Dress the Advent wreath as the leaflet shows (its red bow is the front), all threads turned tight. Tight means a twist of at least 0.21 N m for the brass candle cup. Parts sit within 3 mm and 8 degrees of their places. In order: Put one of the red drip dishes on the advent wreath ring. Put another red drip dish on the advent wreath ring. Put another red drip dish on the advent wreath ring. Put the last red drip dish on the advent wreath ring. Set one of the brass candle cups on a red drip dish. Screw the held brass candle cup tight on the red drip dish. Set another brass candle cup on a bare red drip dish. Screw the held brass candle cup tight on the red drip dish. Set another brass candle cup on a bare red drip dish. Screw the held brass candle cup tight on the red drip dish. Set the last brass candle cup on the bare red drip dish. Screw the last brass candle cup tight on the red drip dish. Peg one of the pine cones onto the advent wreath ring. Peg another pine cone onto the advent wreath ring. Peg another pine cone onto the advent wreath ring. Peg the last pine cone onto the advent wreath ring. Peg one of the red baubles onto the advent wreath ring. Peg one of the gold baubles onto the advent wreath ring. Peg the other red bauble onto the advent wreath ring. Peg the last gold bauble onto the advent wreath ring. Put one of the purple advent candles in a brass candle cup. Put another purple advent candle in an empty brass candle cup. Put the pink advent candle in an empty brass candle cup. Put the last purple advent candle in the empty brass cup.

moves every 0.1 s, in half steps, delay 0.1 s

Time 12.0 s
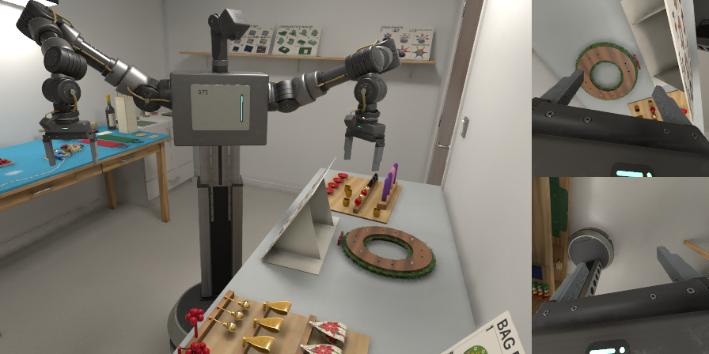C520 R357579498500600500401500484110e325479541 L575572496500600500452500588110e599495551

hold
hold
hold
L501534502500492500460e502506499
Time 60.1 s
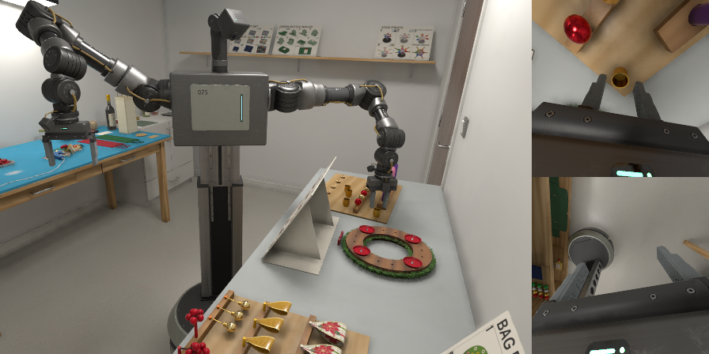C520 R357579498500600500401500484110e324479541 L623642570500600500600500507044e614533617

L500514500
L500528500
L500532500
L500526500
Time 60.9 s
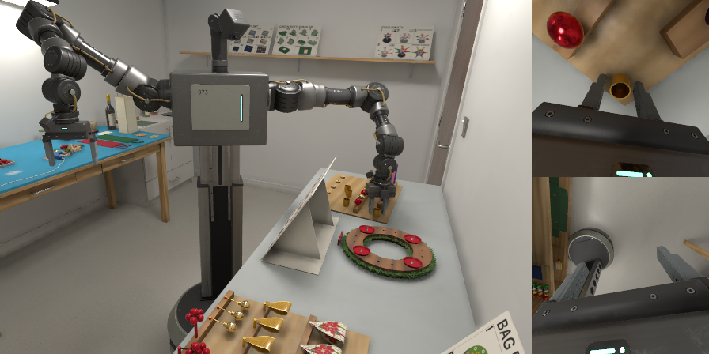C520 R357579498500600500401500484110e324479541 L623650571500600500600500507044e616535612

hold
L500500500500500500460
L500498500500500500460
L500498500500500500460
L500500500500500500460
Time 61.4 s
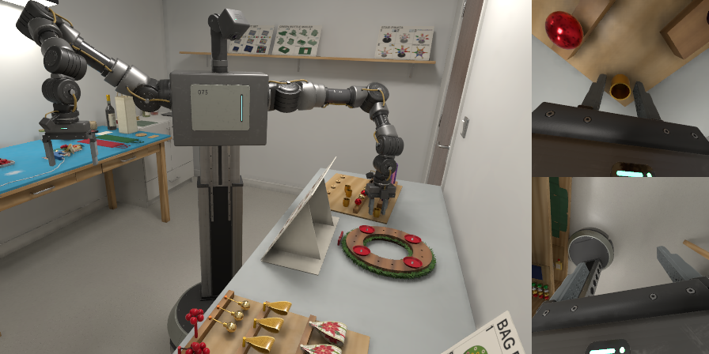C520 R357579498500600500401500484110e325479541 L623650570500600500600500507040e616535612

hold
hold
hold
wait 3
L498470491500492500500
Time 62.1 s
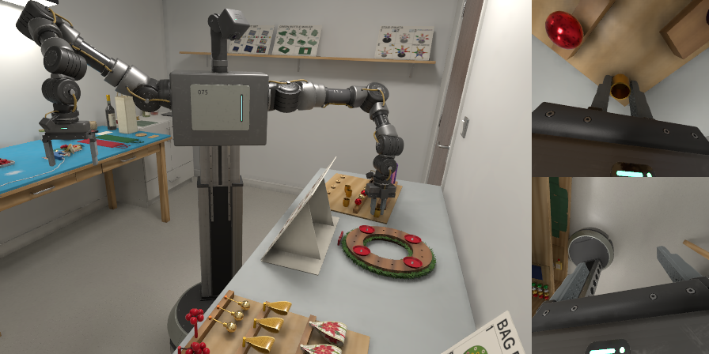C520 R357579498500600500401500484110e324479541 L623650570500600500600500507028e616535612

L499440478500484500500
L499428451500474500500
L499438424500466500500
L497456402500462500500
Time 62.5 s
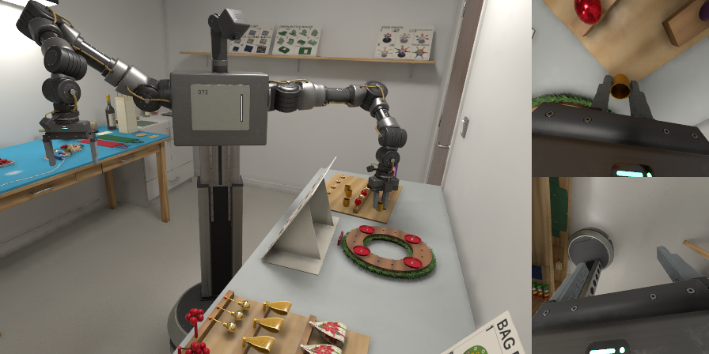C520 R357579498500600500401500484110e325479541 L623639564500600500598500520028e615534614

L499472391501460502500
L500486388501460502500
L500492388500460500500
L498496390499460498500
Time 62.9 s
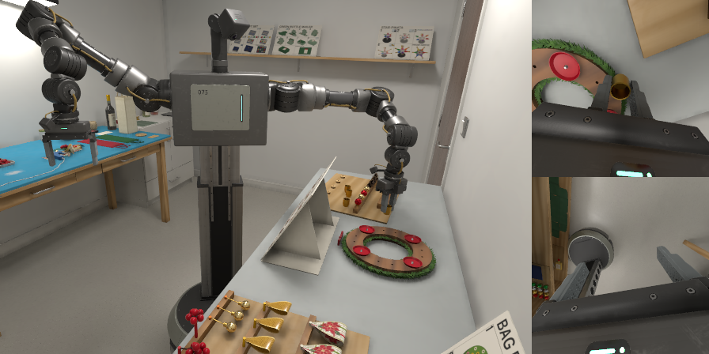C520 R357579497500600500401500484110e325479541 L623634542499600500589501547028e617538599

L498498390499460498500e494516398
L498500390502462499500e486512391
L498498387500462500500
L500500388500462500500
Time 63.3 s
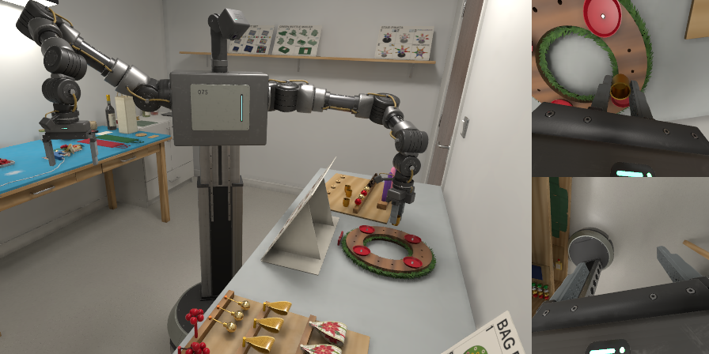C520 R357580498500600500401500484110e324479541 L622634517499600500570500572028e615542572

L499498391499460498500
L498500390499460498500
L498500392500462497500
L498504392502464499500
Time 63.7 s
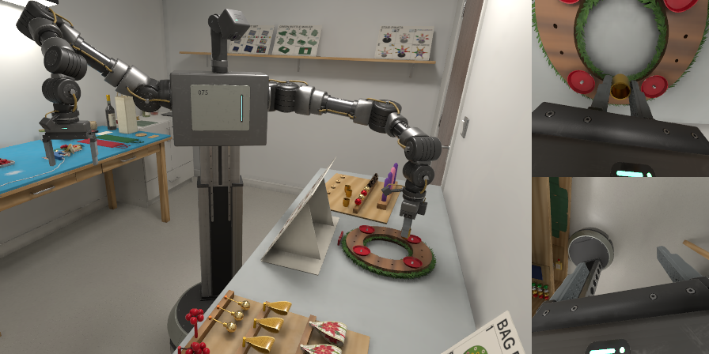C520 R357579498500600500401500484110e325479541 L622634498499600500550500587028e610545556

L498510400500464500500e414510370
L499524424499468498500e416516393
L502534456499476496500e431528427
L504532485499486498500e457528462
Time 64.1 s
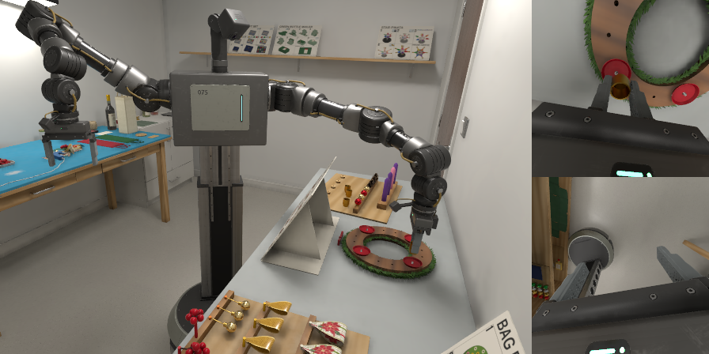C520 R357580497500600500401500484110e325478541 L621637480499600500528500596028e593547530

L505514496499494498500e483514487
hold
hold
hold
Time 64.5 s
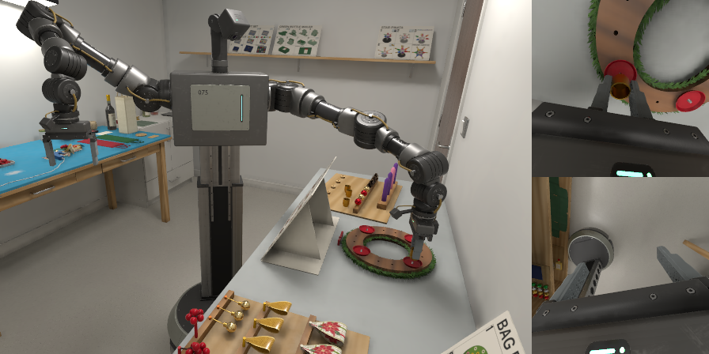C520 R357579498500600500401500484110e325479541 L622640479500600500524500597028e588551526

L497506500
L496514501
L497518502
L500514500
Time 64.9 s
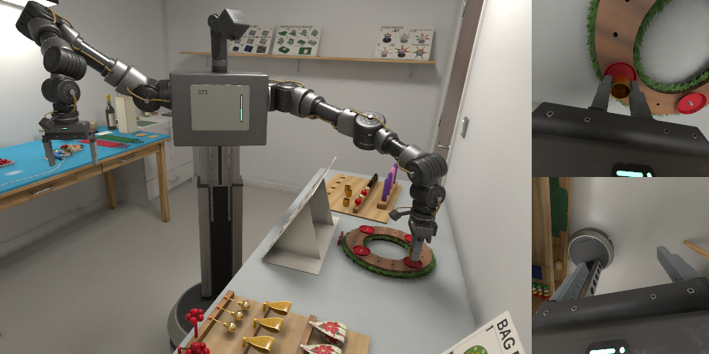C520 R357580497500600500401500484110e325479541 L621642479500600500524500597028e588552525

L500510500
L500510500
hold
hold
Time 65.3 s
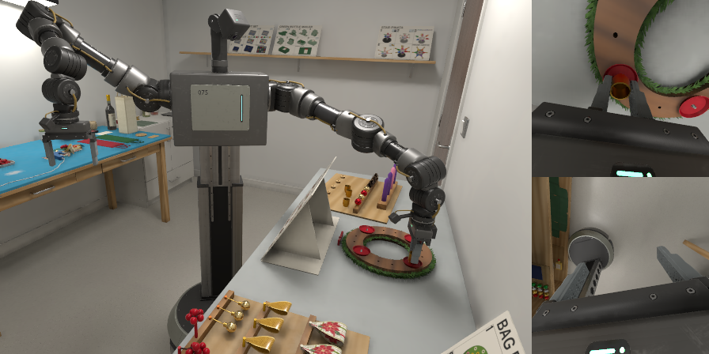C520 R357579497500600500401500484110e325479541 L622644478500600500524500597028e586554524

hold
hold
L500504500500544500500
L500504500500586500500
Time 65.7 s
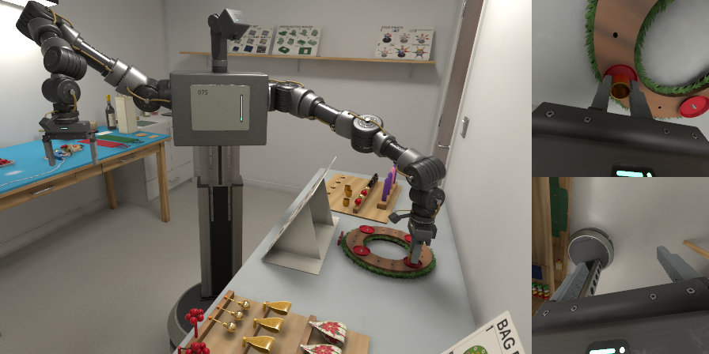C520 R357579498500600500401500484110e325479541 L622644478500600500526500597028e586554524

L500504500500610500500
L500504500500614500500
L500504500500614500500
L500504500500612500500e514476505
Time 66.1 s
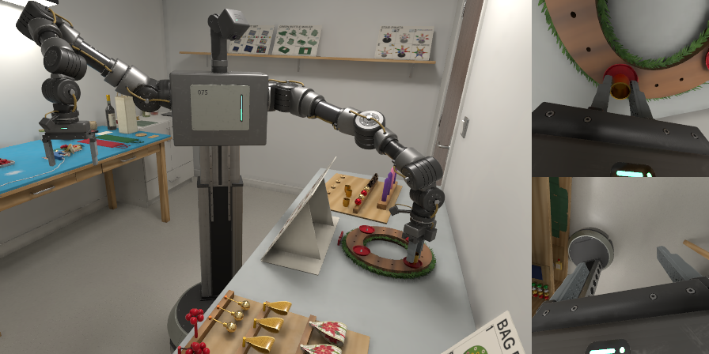C520 R357579498500600500401500484110e325479541 L622644479500600500585500553028e588551526

L500504500500612500500
L500504500500612500500e504494502
L500504500500614500500
L498504501500614500500e502506499
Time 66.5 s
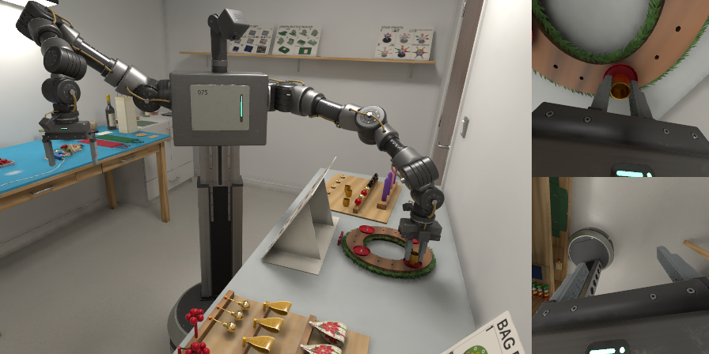C520 R357580498500600500401500484110e325479541 L622644479500600500598500478028e590548527

L498504501500612500500
L498504501500610500500e500506497
L498504501500612500500
L498504501500612500500e500504500
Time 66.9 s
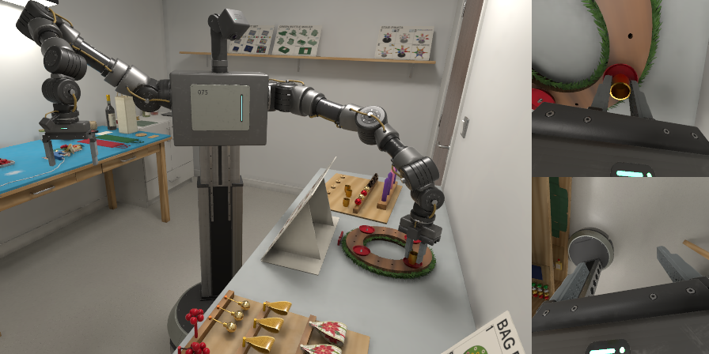C520 R357579498500600500401500484110e325479541 L622644479500600500554500416028e590548527

L498504501500612500500e499506498
L498504501500610500500
L498504501500614500500e501500502
L498504501500614500500e500504500
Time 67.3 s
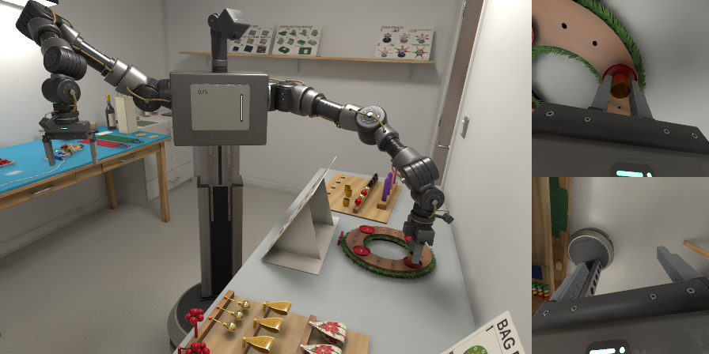C520 R357579498500600500401500484110e324478541 L622644478500600500479500402028e590548527

L498504501500612500500
L498504501500612500500e501502502
L498504501500612500500e500506500
L498504501500612500500e501504502
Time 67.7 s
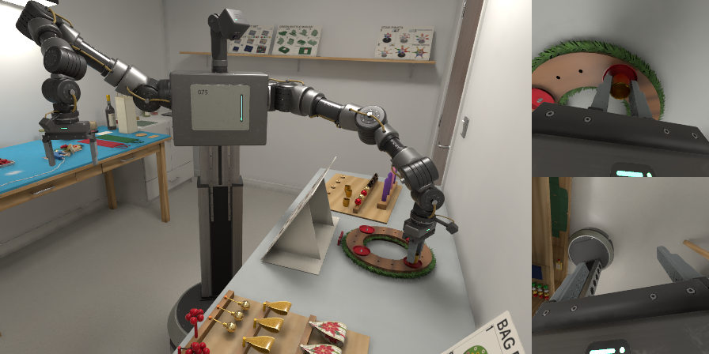C520 R357580498500600500401500484110e324479541 L622644478500600500416500446028e590548527

L498502501500614500500e501500502
L498502501500612500500e501502502
L498502501500612500500e501502502
L498502501500612500500e500502503
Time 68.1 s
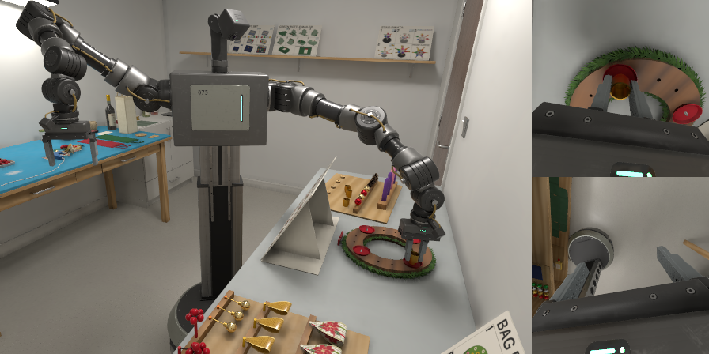C520 R357579498500600500401500484110e325479541 L622644478500600500405500531028e590548527

L500502503500612500500
L500504503500606500510e502498503
L500502503500568500500
L498502501500528500500
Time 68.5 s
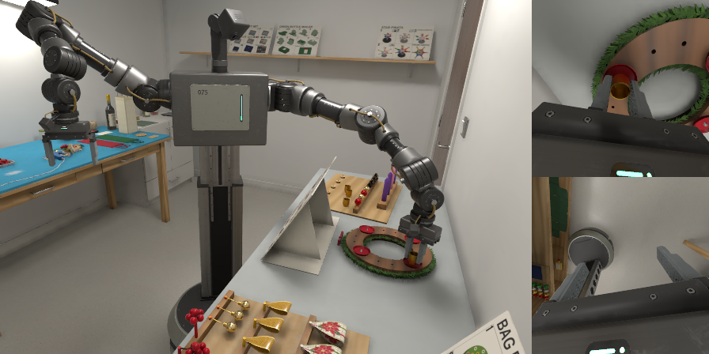C520 R357579498500600500401500484110e325479541 L622644478500600500442500581029e590547527

L500502500
L502500499
hold
hold
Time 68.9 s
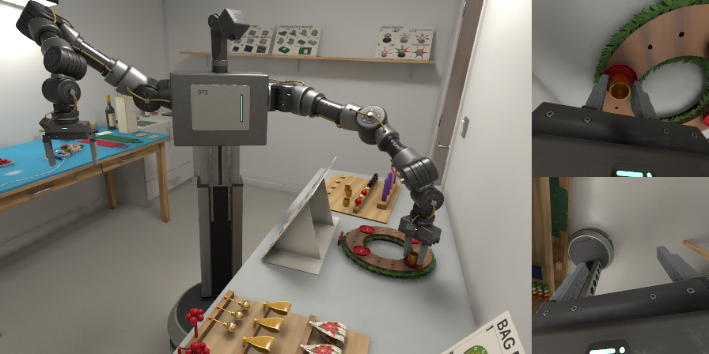C520 R357579498500600500401500484110e325479541 L622644479500600500447500585038e590547527

hold
hold
L500500500500454500500
L500500500500408500500
L500500500500384500500
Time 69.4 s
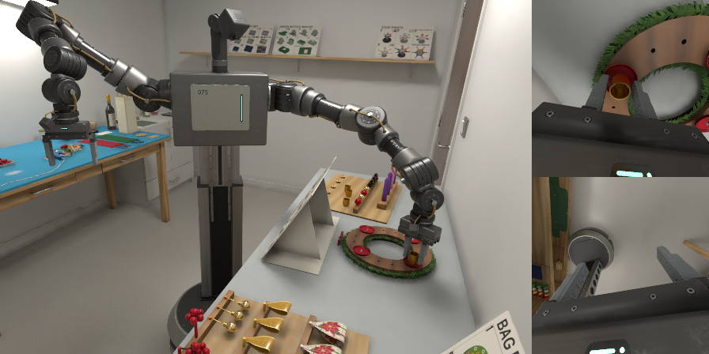C520 R357579498500600500401500484110e325479541 L622644479500600500431500572038e590548527

L500500500500384500500
L500500500500382500500
L500500500500382500500
L500502503500382500500
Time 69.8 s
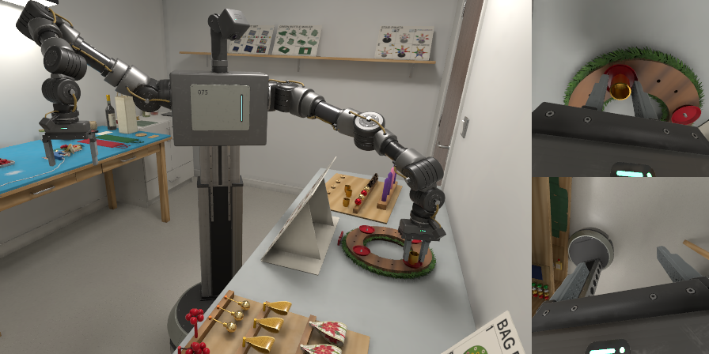C520 R357579498500600500401500484110e325479541 L622644478500600500400500498038e588552525

L498500501500384500500e492508493
L498500501500382500500e500502500
L500498500500382500500e500498500
L501500502500382500500e499502498
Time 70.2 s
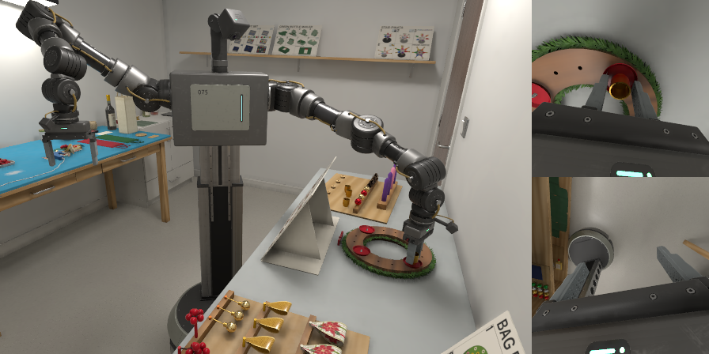C520 R357579498500600500401500484110e325479541 L621644478500600500434500425038e586554524

L500500500500384500500e499500498
L500500500500384500500e499502498
L500500500500382500500e500500500
L500500500500382500500e500500500
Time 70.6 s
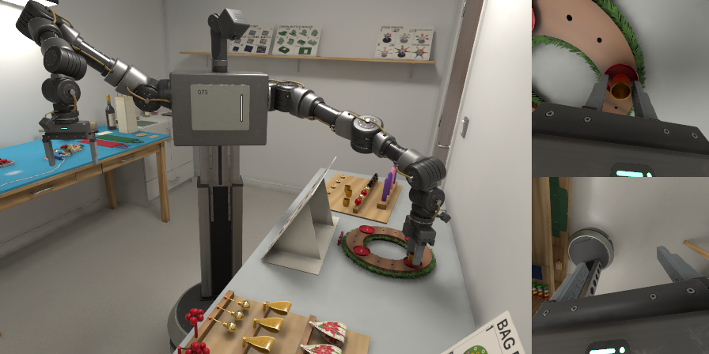C520 R357580498500600500401500484110e324479541 L622644479500600500510500401038e585555524

L500498500500382500500e503496500
L500498500500384500500e500498500
L500500500500384500500e499500498
L500500500500382500500e499500498
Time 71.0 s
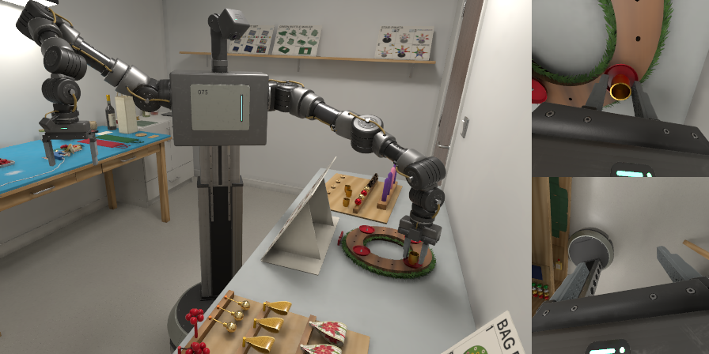C520 R357579498500600500401500484110e324479541 L622644479500600500580500440038e586554524

L500500500500382500500e499500498
L500500500500382500500e499500498
L498500501500384500500e501500502
L498500501500382500500e502500503
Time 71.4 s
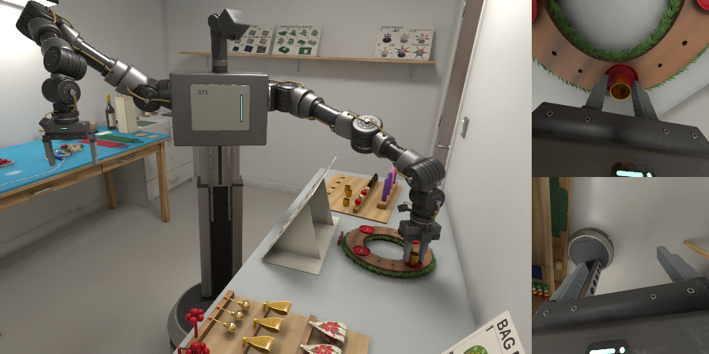C520 R357579498500600500401500484110e324479541 L622644478500600500598500518038e585555524

L501500502500382500500e501498502
L501500502498382501500e500502497
L500498500498382501500e491506494
L500500500500380500500
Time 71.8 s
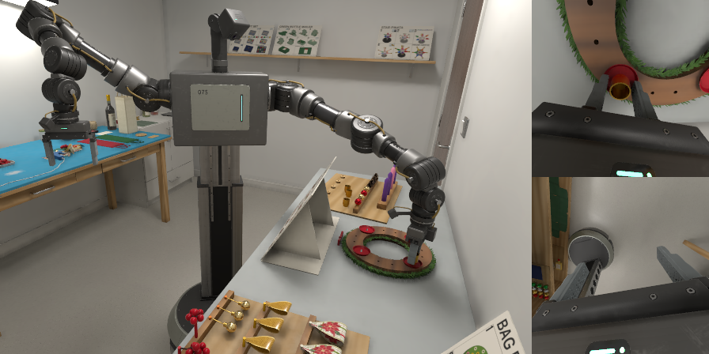C520 R357579498500600500401500484110e325478541 L622644479500600500553500585038e585554524

L499500498500390500500
L497500500500430500500
L500500500500472500500
L501500502
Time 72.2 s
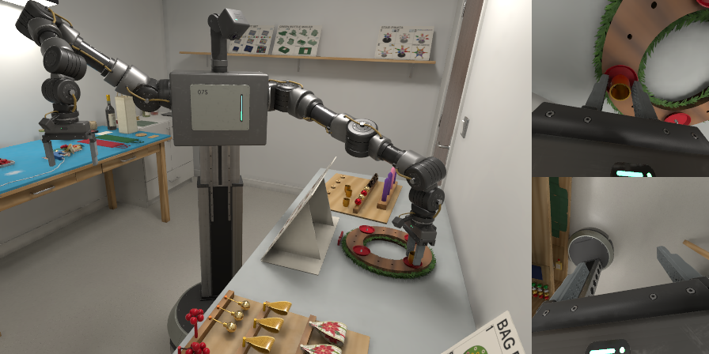C520 R357580497500600500401500484110e324479541 L621644478500600500493500600038e580557520

L501500502500500500482
hold
L500500500
hold
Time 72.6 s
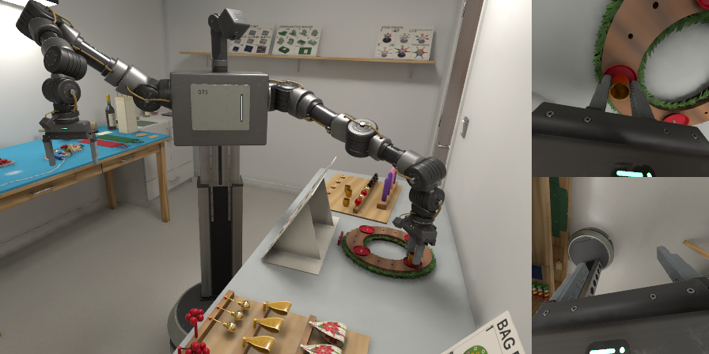C520 R357579498500600500401500484110e324479541 L622644478500600500492500600029e580557520

hold
hold
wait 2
L500500500500546500500e524490519
L500500500500592500500
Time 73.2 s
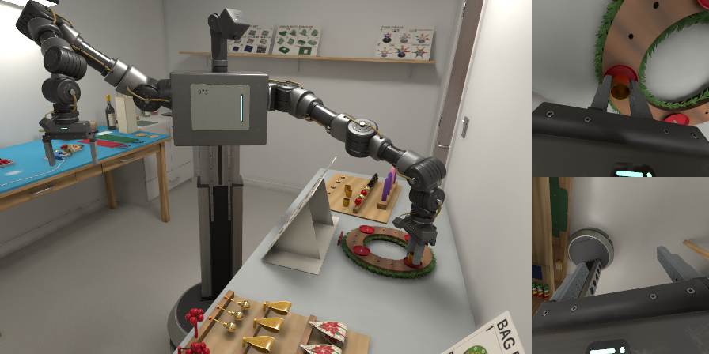C520 R357579498500600500401500484110e324479541 L622644478500600500492500600028e580557520

L500500500500616500500
L500500500500620500500
L500500500500618500500
L500500500500618500500
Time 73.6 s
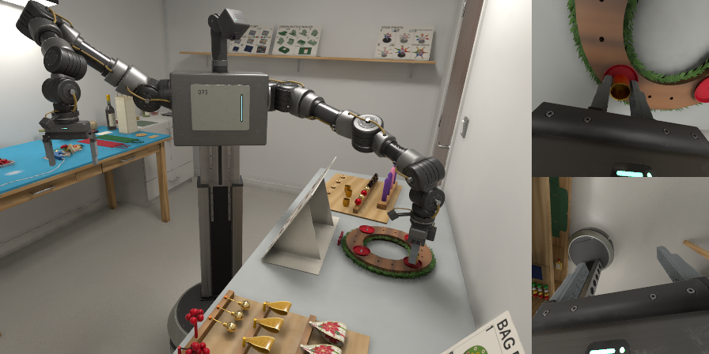C520 R357579498500600500401500484110e324479541 L622644479500600500560500580028e587554525

L500500500500618500500
L500500500500618500500
L500500500500616500500
L500500500500618500500e504486505
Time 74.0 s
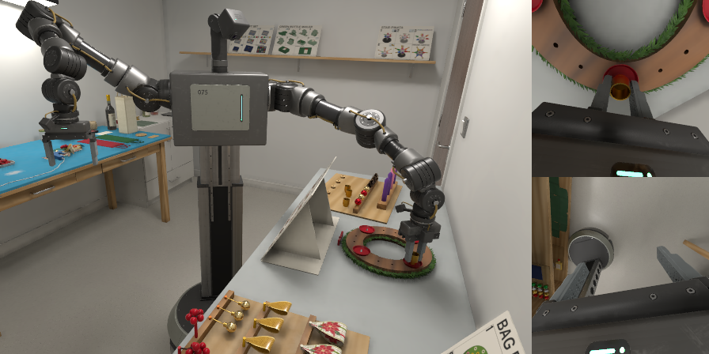C520 R357579498500600500401500484110e325479541 L622644479500600500600500500028e589549526

L500500500500616500500e501496502
L500498500500618500500e498500501
L498498501500616500500e500502500
L498498501500618500500e500500500
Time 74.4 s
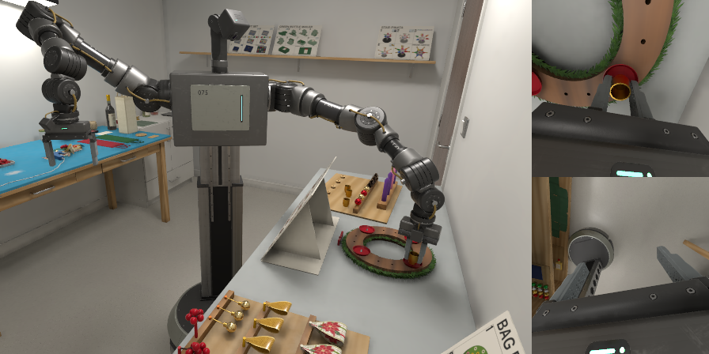C520 R357579497500600500401500484110e325479541 L622644479500600500568500427028e590548527

L498498501500620500500e500500503
L498498501500620500500e500500503
L498498501500618500500
L498498501500616500500e501496504
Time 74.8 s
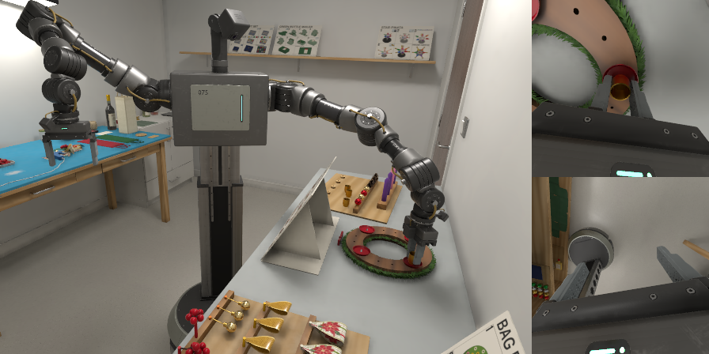C520 R357579497500600500401500484110e325479541 L622644478500600500502500400028e590549526

L498498501498618501500e502502503
L498498501498618501500e504502502
L498498501500620500500e501500502
L498498501500618500500e501500502
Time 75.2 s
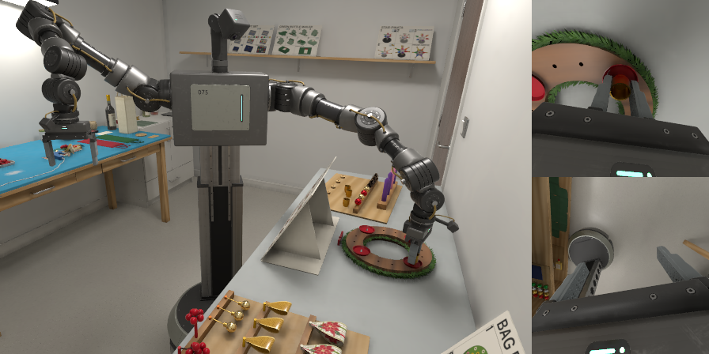C520 R357579497500600500401500484110e324479541 L622644478500600500428500431028e590548527

L498498501500618500500e501500502
L498498501500618500500
L498498501500616500500e503498500
L500498503500618500500e503502500
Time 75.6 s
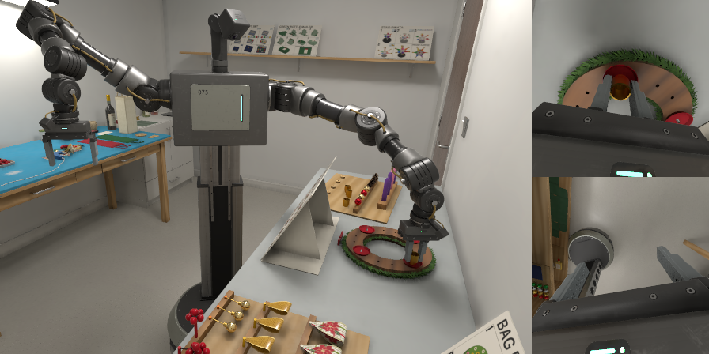C520 R357579497500600500401500484110e325479541 L622644478500600500400500507028e590548527

L500498503500618500500
L500498503500610500510
L500498503500570500509
L500498503500528500500
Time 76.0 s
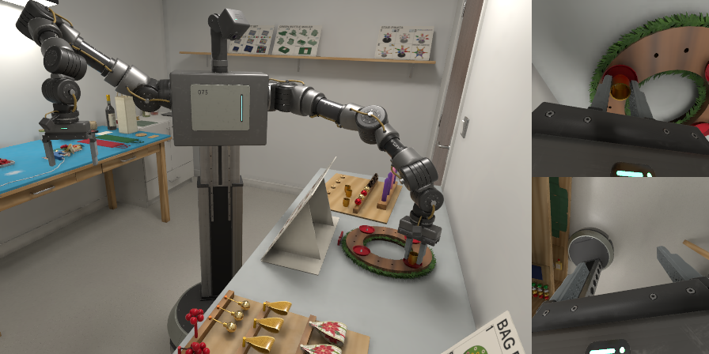C520 R357579497500600500401500484110e324479541 L622645478500600500436500577028e590547527

hold
L500498500500500500500
hold
hold
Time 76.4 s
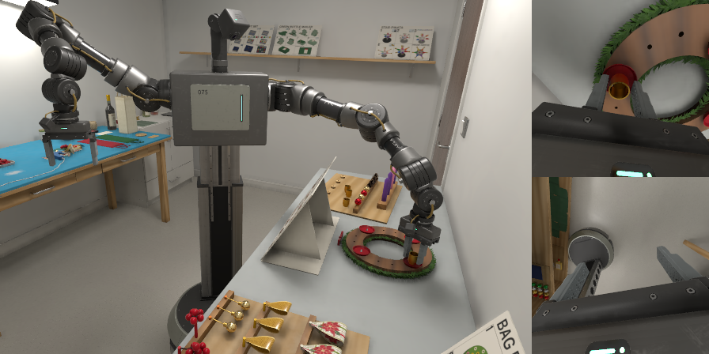C520 R357579498500600500401500484110e324479541 L622644479500600500447500585037e591546527

hold
L500500500500454500500
L500500500500408500500
L500500500500384500500
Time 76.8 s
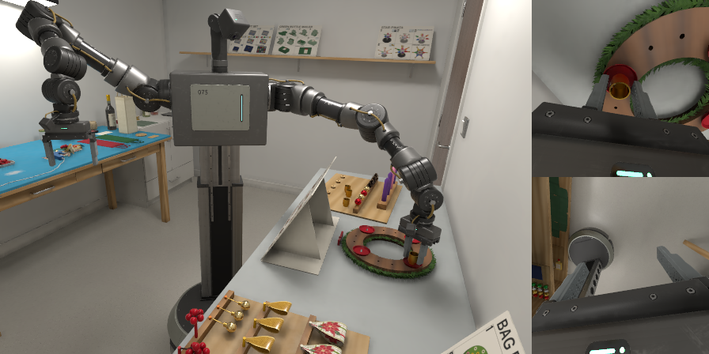C520 R357579498500600500401500484110e324479541 L622644479500600500438500578037e591546527

L500500500500384500500
L500500500500384500500
L500500500500382500500
L500500500500384500500e475526483
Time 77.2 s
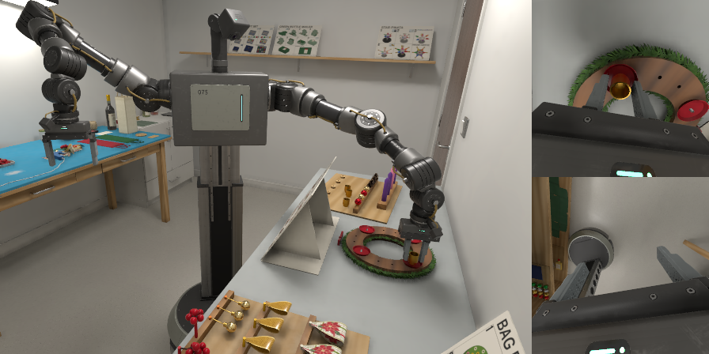C520 R357579498500600500401500484110e324479541 L622644479500600500400500508037e589551526

L498500501500382500500e479522485
L498500501500384500500e488512491
L500500500500382500500e499502498
L500500500500384500500e504496499
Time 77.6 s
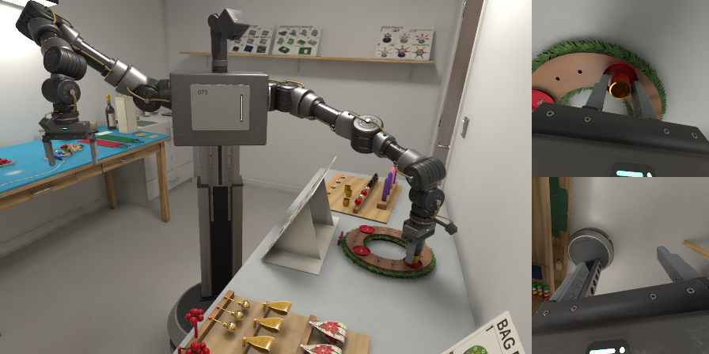C520 R357580497500600500401500484110e324479541 L621644479500600500427500432037e585555524

L501500502500384500500e503498500
L500498500500382500500e499500498
L500500500500382500500e498502497
L499500498500382500500e499500498
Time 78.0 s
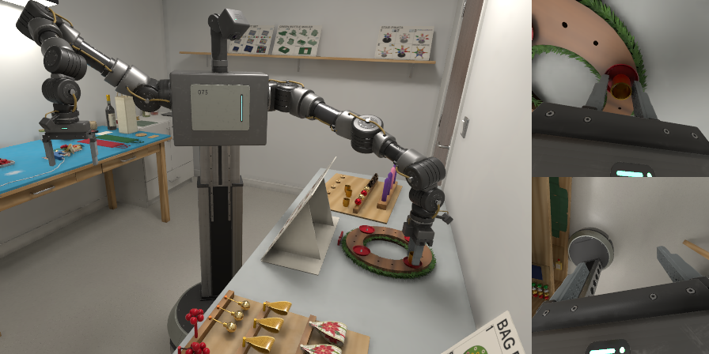C520 R357579498500600500401500484110e325479541 L622644479500600500500500400037e586555524

L500500500500382500500e499500498
L500498500500384500500e501498502
L501498502500382500500e501498502
L501500502500380500500e501500502
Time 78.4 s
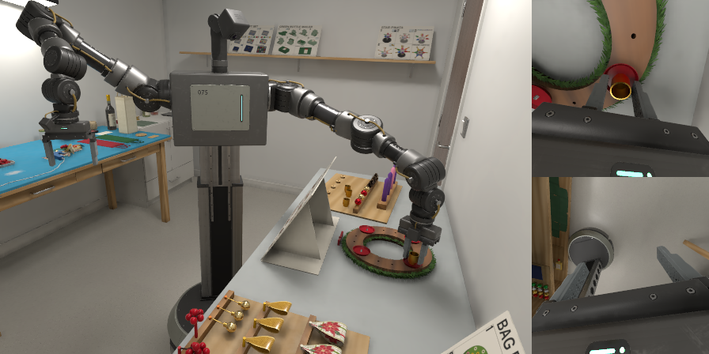C520 R357579498500600500401500484110e325479541 L621644478500600500573500432037e585555524

L500500500500382500500e499500498
L498500501500382500500e499502498
L500498500500382500500e497500500
L501500502500380500500e499500498
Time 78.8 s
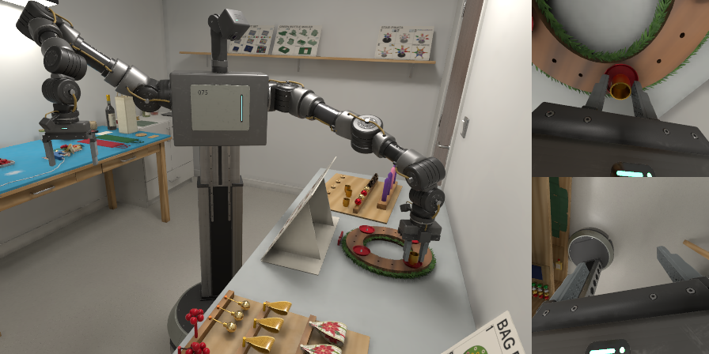C520 R357579498500600500401500484110e325479541 L621644478500600500600500508037e585554524

L500500500500384500500e501498502
L500500500500384500500e501498502
L500500500500382500500
L500500500498382501500
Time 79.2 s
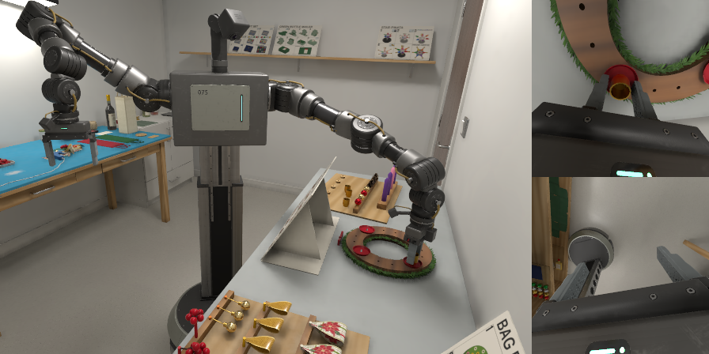C520 R357580498500600500401500484110e325479541 L622644479500600500562500579037e585554524

L498502501500388500500e475514483
L498500501500428500500
L499500498500472500500
hold
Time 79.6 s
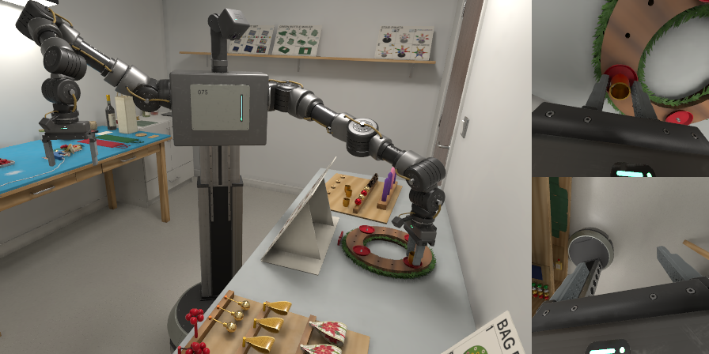C520 R357579497500600500401500484110e324478541 L621644478500600500495500600037e581557521

L501500502500500500482
hold
hold
hold
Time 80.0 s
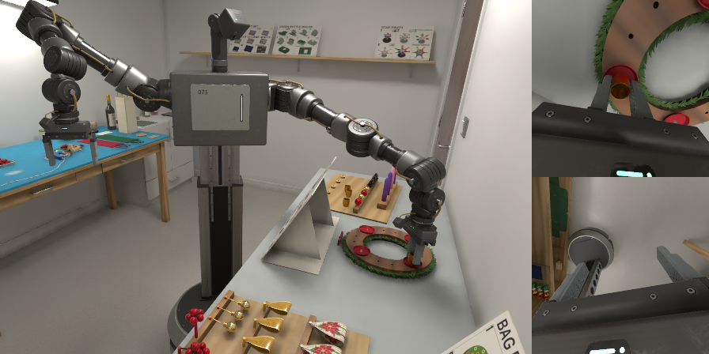C520 R357579498500600500401500484110e324479541 L622644478500600500492500600029e581557521

hold
hold
hold
L500500500500546500500
L500498500500592500500
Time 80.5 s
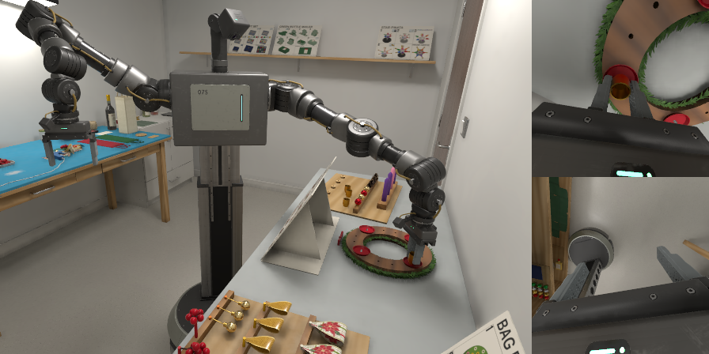C520 R357579497500600500401500484110e324479541 L622644478500600500495500600028e581557521

L500498500500616500500
L500498500500616500500
L500498500500618500500
L500498500500618500500
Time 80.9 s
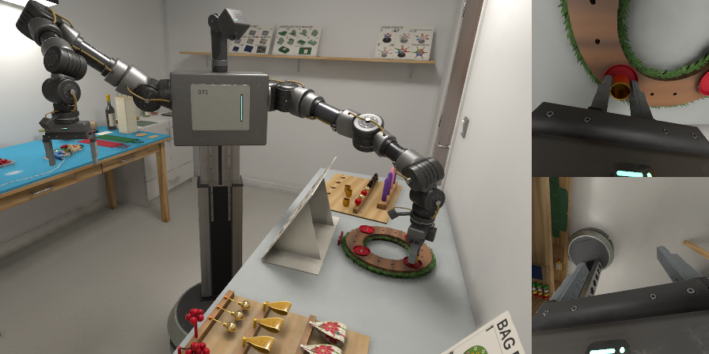C520 R357579498500600500401500484110e324479541 L622644478500600500567500574028e586553525

L500498500500618500500
L500498500500618500500
L500498500500618500500
L500498500500618500500e504490505
